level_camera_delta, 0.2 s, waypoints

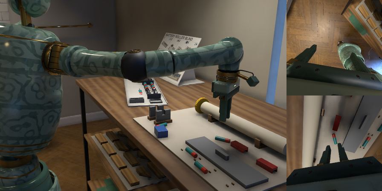R 262 344 876, 0 100 0, -57 0 -82, 24. L -630 314 1581, 0 100 0, 81 0 -59, 110. Base. Camera 442, 0 30 95, 100 1 0

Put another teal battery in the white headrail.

R500519499500499500500 L500500500
